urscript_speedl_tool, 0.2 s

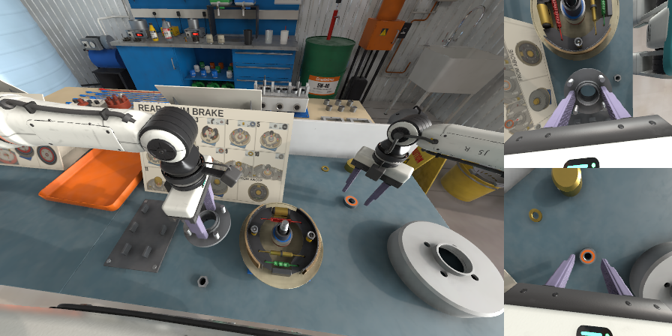R 358 481 325, 0 100 0, 69 0 -72, 64. L -115 399 194, -1 100 0, -11 0 -99, 64. Base. Head 6 47. Camera 537, 0 73 68, 100 0 0

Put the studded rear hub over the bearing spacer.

speedl(in_tool([0.000, 0.000, 0.000, 0.00, 0.00, 0.00]), a=5) # right
rq_move(127) # right
speedl(in_tool([0.138, -0.004, -0.168, 0.00, 0.00, 0.00]), a=5) # left
rq_move(148) # left
set_base([0.000, 0.000, 0.00])
set_head([0.00, 0.00])
